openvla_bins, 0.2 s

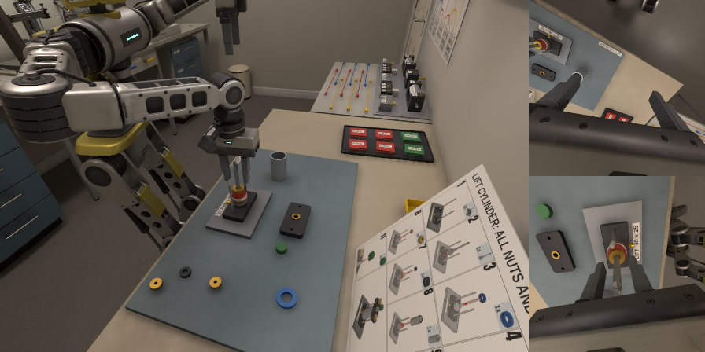R -66 0 669, 4 80 60, -97 -11 21, 37. L -86 -359 763, 5 80 60, 7 -60 80, 110. Base. Camera 526, -5 -80 -60

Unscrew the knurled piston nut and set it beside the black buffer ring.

129 139 136 128 128 128 85 128 128 128 128 128 128 255 128 128 128
